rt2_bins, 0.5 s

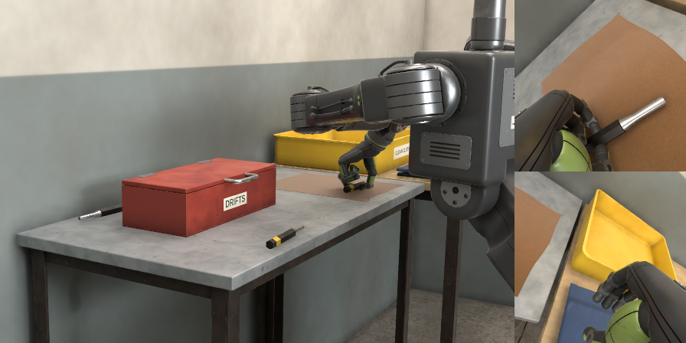R 375 -407 166, 0 0 -100, 100 0 0, 32, tips 15 23 124, 21 70 126, 4 70 125, -12 71 122, -27 73 109. L 432 -147 -1, -3 0 -100, -97 -22 3, 3, tips 17 -33 106, 18 -58 107, 7 -45 63, -10 -43 56, -22 -42 51. Base. Camera -714 1367 383, 69 -70 -18, -71 -71 1

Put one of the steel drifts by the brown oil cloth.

0 128 128 128 128 128 128 170 128 128 128 128 128 128 128 128 128 128 128 128 128 128 128 128 128 138 128 128 128 196 126 149 135 124 104 134 128 128 132 128 129 130 128 129 129 128 128 128
